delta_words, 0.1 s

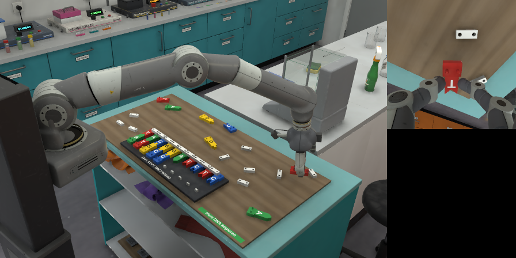R 384 858 1119, 14 99 1, 32 -6 94, 20, tips 0 -23 176, 30 111 167, 0 21 178, -30 111 167. Base. Camera 945, 0 53 85, 100 0 0

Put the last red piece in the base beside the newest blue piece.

R left 34 up 11 away 8 ccw 4 close 15t500503499i500500500m500496499r500500500 B500500500
